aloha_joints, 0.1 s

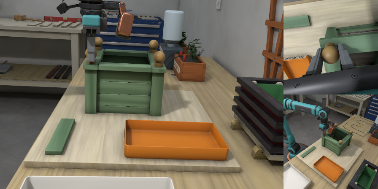R joints -14 -14 104 0 90 11, 495 104 200, 0 0 -100, -5 100 0, 34. Camera 542 -795 396, 12 94 -33, 99 -10 6
[-0.236, -0.250, 1.817, 0.000, 1.575, 0.185, 0.31]

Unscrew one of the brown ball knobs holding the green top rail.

[-0.236, -0.251, 1.817, -0.001, 1.576, -0.504, 0.00]
